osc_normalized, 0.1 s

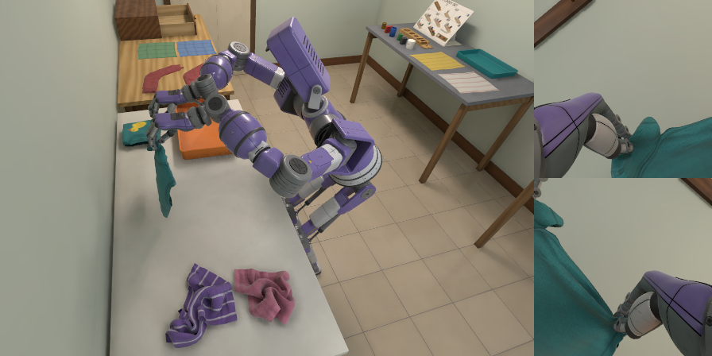R 685 -109 334, 57 0 -82, 82 0 57, 0, tips 16 37 125, 21 50 126, 6 50 125, -12 47 122. L 684 123 406, 57 0 -82, -82 0 -57, 0, tips 17 -38 125, 22 -51 126, 5 -48 126, -12 -48 122. Base. Camera 598 936 1034, -23 -66 -71, -96 28 5

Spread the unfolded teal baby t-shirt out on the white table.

[-0.060, 0.000, -0.031, 0.000, 0.000, 0.000, 1.00, 0.000, 0.000, 0.000, 0.000, 0.000, 0.000, 0.000, 0.000, 0.000, 0.000, 0.000, 0.000, -0.059, 0.001, -0.031, 0.000, 0.000, 0.000, 1.00, 0.000, 0.000, 0.000, 0.000, 0.000, 0.000, 0.000, 0.000, 0.000, 0.000, 0.000, 0.000, 0.000, 0.000, 0.000]
